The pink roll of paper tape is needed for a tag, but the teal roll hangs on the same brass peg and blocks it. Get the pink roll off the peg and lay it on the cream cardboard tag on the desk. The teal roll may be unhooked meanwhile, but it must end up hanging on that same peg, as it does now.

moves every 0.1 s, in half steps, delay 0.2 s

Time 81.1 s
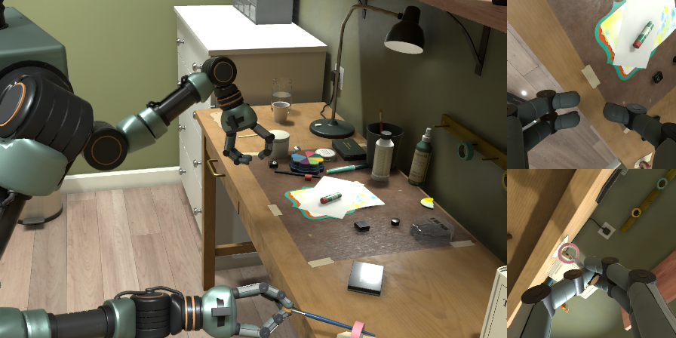C525 R519667466598504518492423563000t500495645i512500644m488507646e398640415 L506651586540591488587458473022t500520629i512481631m488481630e420631556

R512494495502500509500
R512494495502502512500
R512492495503502513500
R512490495503500516500
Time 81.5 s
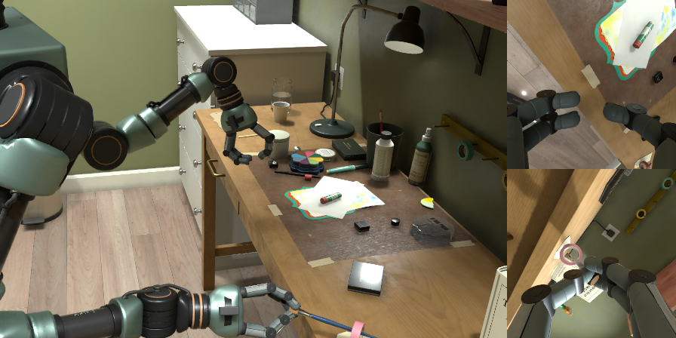C525 R522667465598510518496422562000t500495645i512500644m488507646e401640412 L506651586540591488587458473022t500520629i512481631m488481630e420631556

R510488497503500516500
R509484498503500516500
R504482499504500517500
R501482502503500516500
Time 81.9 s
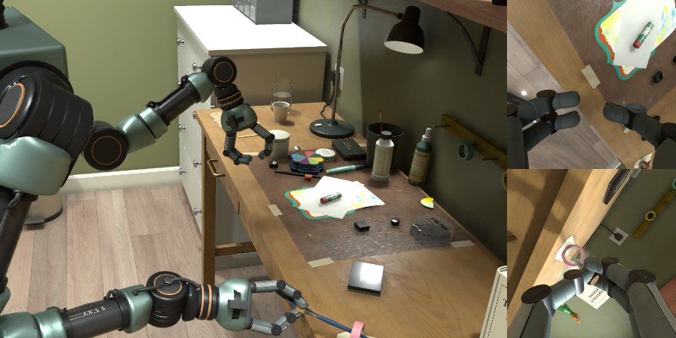C525 R525666465596520517505421561000t500495645i512500644m488507646e404640409 L506651586540591488587458473022t500520629i512481631m488481630e420631556

R497484503503500513500
R496486501503500510500
R493486501502500509500
R493488501501500507500
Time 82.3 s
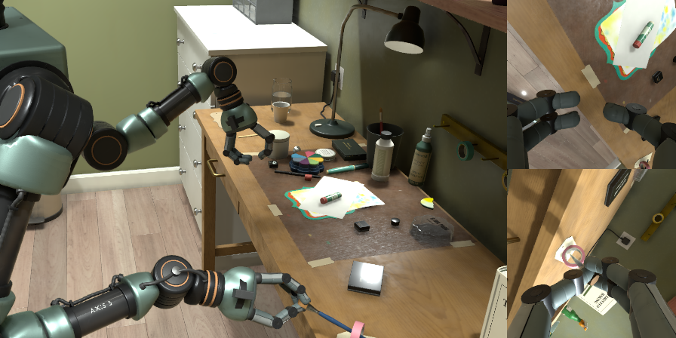C525 R525663465594530518514420559000t500495645i512500644m488507646e408640405 L506651586540591488587458473022t500520629i512481631m488481630e420631556

R491486502501500504500
R491484502
R491480502501500502500
R493476501
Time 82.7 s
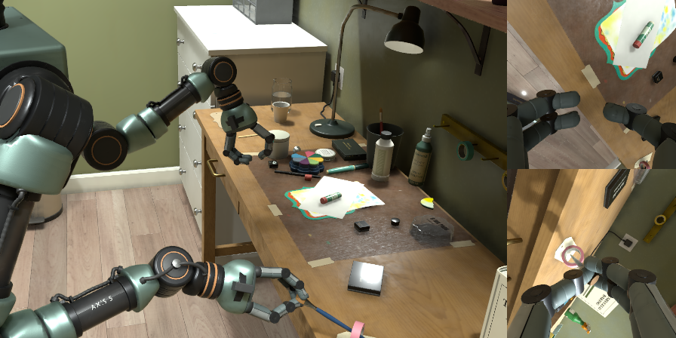C525 R524660465592533518517421558000t500495645i512500644m488507646e408639404 L506651586540591488587458473022t500520629i512481631m488481630e420631556

R491474502
R486472502499500496500
R481470503498500491500
R478472505498500488500
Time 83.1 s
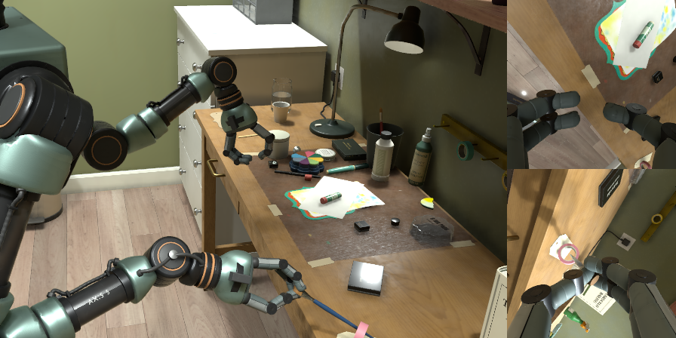C525 R522656466592534519518420558000t500495645i512500644m488507646e408639404 L506651586540591488587458473022t500520629i512481631m488481630e420631556

R478474505498500488500
R483482504498500491500
R490488503
R496494501
